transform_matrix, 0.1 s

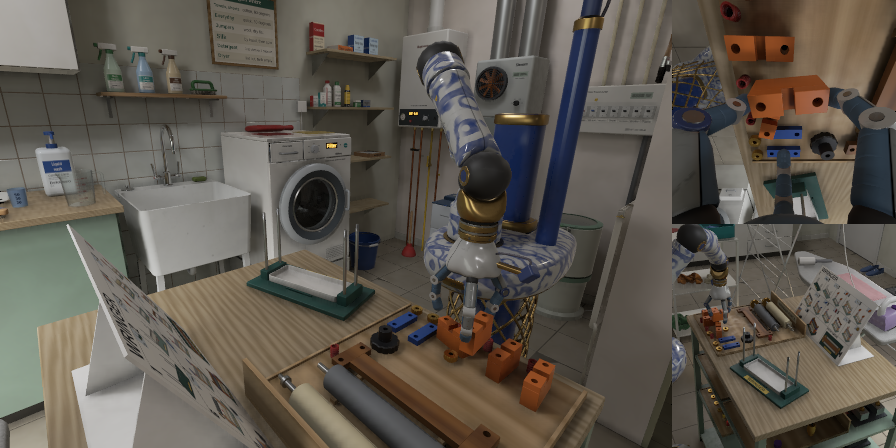R 446 177 95, 0 0 -100, 83 -56 0, 85, tips 0 -42 147, 46 26 148, -49 28 147. Base. Camera 999 416 444, -66 -68 -30, -72 69 1
matrix: 0.558 0.830 0.001 0.446 0.830 -0.558 0.000 0.177 0.001 0.001 -1.000 0.095; gripper: 0.085; thumb: 0.000 -0.042 0.147; index: 0.046 0.026 0.148; middle: -0.049 0.028 0.147
base: 0.000 0.000 0.000

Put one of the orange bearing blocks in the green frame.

matrix: 0.529 0.849 0.001 0.446 0.849 -0.529 0.000 0.148 0.001 0.001 -1.000 0.133; gripper: 0.070; thumb: 0.000 -0.025 0.143; index: 0.030 0.005 0.144
